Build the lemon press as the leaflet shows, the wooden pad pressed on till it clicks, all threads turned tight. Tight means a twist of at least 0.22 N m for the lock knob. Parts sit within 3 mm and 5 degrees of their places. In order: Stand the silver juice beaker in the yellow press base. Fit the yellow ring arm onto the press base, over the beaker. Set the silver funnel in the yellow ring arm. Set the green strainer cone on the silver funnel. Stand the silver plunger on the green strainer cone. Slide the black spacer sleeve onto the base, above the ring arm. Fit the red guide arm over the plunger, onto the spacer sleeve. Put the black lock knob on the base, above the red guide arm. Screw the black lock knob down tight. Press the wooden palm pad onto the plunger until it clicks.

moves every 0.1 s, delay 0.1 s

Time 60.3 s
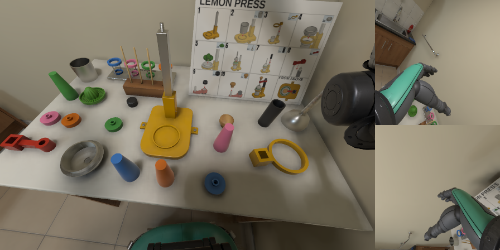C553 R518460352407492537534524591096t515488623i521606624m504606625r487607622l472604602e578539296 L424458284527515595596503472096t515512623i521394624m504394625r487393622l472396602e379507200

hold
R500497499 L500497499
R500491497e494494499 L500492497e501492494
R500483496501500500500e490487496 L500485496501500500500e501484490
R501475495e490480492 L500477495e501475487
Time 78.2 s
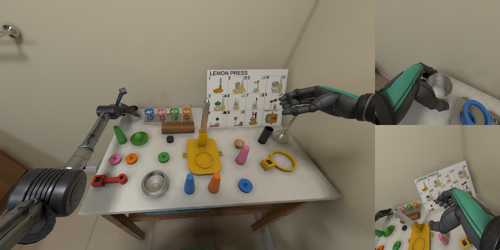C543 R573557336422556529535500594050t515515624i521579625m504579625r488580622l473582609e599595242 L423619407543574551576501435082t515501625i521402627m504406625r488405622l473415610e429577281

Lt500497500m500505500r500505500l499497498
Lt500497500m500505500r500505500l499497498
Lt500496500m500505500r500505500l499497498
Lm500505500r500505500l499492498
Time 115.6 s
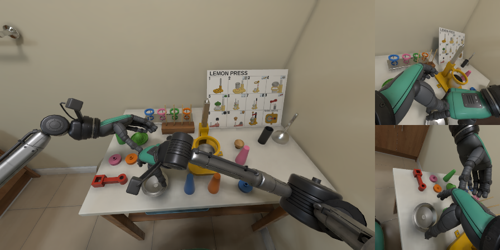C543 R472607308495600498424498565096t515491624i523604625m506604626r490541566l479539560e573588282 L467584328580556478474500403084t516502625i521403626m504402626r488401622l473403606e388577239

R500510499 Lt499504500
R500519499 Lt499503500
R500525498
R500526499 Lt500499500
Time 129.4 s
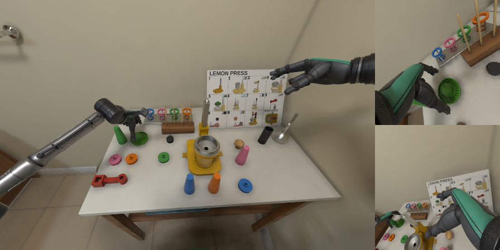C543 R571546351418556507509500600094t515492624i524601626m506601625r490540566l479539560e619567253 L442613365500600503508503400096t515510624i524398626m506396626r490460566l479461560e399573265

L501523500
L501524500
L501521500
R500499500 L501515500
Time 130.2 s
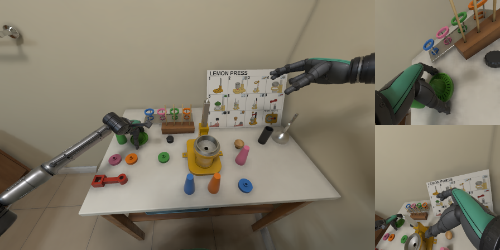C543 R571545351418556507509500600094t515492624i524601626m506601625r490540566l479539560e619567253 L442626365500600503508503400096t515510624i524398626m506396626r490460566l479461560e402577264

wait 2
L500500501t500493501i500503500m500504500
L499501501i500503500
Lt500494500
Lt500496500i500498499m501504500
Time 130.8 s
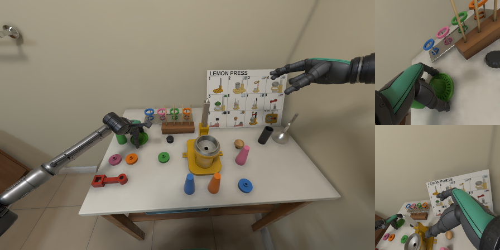C543 R571545351418556507509500600094t515492624i524601626m506601625r490540566l479539560e619567253 L442626365500600503508503400087t515504625i524404627m506400626r490460566l479461560e402577264

Lt500501500i500492498
Lm500504499
Lm500504499
Lm500504500
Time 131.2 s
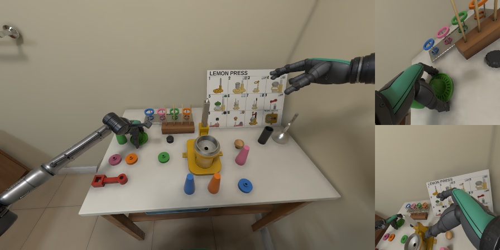C543 R571545351418556507509500600094t515492624i524601626m506601625r490540566l479539560e619567253 L442626365500600503508503400088t515505624i523398626m506404625r490460566l479461560e402577264

Lm500505500
Lm500505500
L500497500t500497500i500501500m500501500
L500495500t500489501i500504501m500503500r500500498l500500498
L500492500t500482502i500507502m500506500r500500497
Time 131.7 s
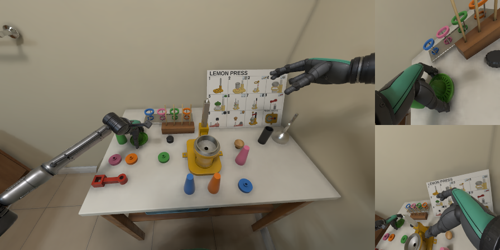C543 R571545351418556507509500600094t515492624i524601626m506601625r490540566l479539560e619567253 L442626365500600503508503400088t515505624i523397625m506408625r490460566l479461560e402577264

L500492500t500482502i500505501m500509500r500500497l501500497
L500492500t500484501i500503500m500512499r500500497
L500493500i500504501m500513499r500500497l501499497
Lt499486501i500503501m500514499r500500497
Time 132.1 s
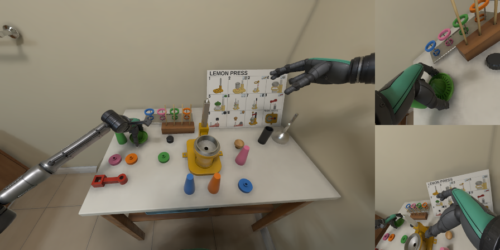C543 R571545351418556507509500600094t515492624i524601626m506601625r490540566l479539560e619567253 L442623365500600503508503400080t516500625i523404627m506406625r490460563l479461557e401576265

Lr500500497l500500498
Lm500513499r500499497l500500498
hold
L501499499r500499498l500499498
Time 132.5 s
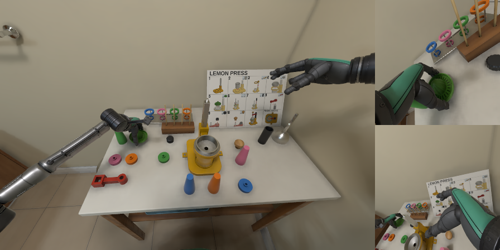C543 R571545351418556507509500600094t515492624i524601626m506601625r490540566l479539560e619567253 L442622365500600503508503400080t515501625i524405627m506406625r490460559l479460553e401576265

L504495495499502500500
L509489489500504500500
L517480480500508499500r500499499l500499499
L525473473500511498500
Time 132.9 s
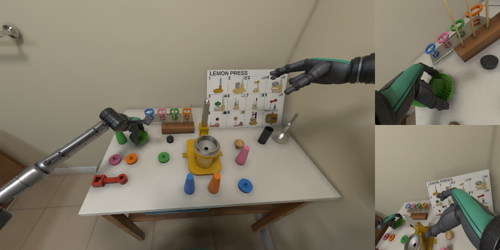C543 R571545351418556507509500600094t515492624i524601626m506601625r490540566l479539560e619567253 L444619362500600503504503400080t515501625i524405627m506406625r490459557l478459552e400576264

L529468469500513498500
L532468468500514499500r499499499e489491496
L534468468500514499500
L536469469500513498500
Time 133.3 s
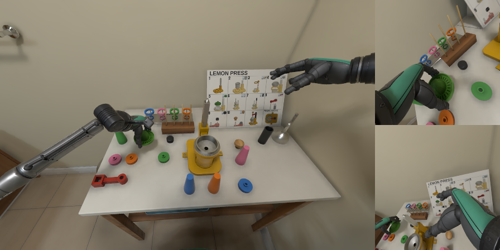C543 R571545351418556507509500600094t515492624i524601626m506601625r490540566l479539560e619567253 L456607350502600503486503401080t515501625i524405627m506406625r490458556l478458551e396573261

L539469470500513498500
L540471471500512498500
L542472473500512498500
L543474475499511499500
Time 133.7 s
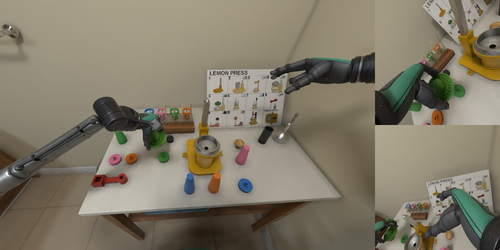C543 R571545351418556507509500600094t515492624i524601626m506601625r490540566l479539560e619567253 L472595338505600503469505405080t515501625i524405627m506407625r490458556l478458551e396572263

L546476478499511499500
L548478481500511499500e524498524
R500500500 L551482486500511499500e529498526
L552486491500510499500e534499526
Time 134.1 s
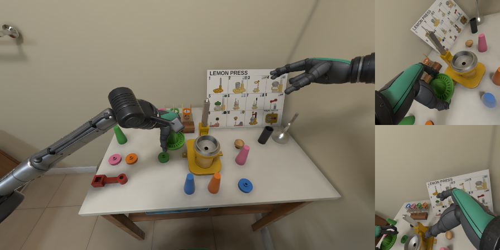C543 R571545351418556507509500600094t515492624i524601626m506601625r490540566l479539560e619567253 L491586329506600503455505411080t515501625i524405627m506407625r490458556l478458551e404572271

L553494499500509498500e538500524
L551501506501508498500
L543508512501507499500
L533513515501506499500
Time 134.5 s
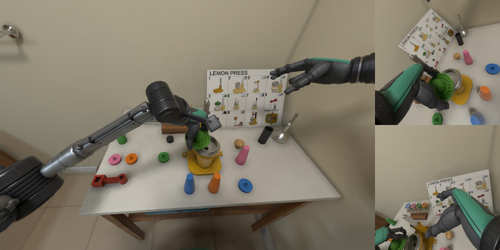C543 R571545351418556507509500600094t515492624i524601626m506601625r490540566l479539560e619567253 L512584330508600502444506418080t515501625i524405627m506406625r490458556l478458551e418571281

L519513512500504499500
L509510507
L502506503
hold
